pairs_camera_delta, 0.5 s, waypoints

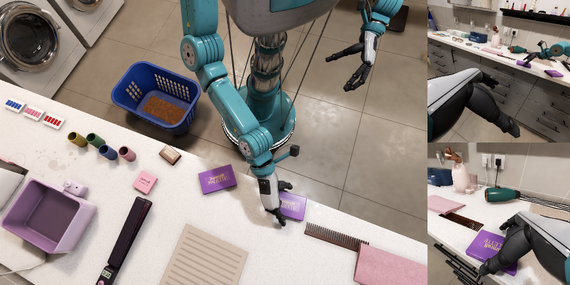R 209 179 701, 62 44 65, -28 90 -34, 64, tips 15 -7 124, 15 101 125, 6 43 75. L 404 -226 787, -67 48 57, -34 -88 34, 96, tips 15 12 123, 21 -106 124, 4 -106 125. Camera 761, -10 -37 -92

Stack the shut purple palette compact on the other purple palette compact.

R: position x=+2 y=+5 z=+11 rotation rx=-0.1 ry=+0.0 rz=+0.1 grip=-1 thumb thumb_x=+0 thumb_y=+0 thumb_z=+0 index index_x=+0 index_y=+0 index_z=+0 middle middle_x=+0 middle_y=+1 middle_z=+0 | L: position x=+0 y=+0 z=+0
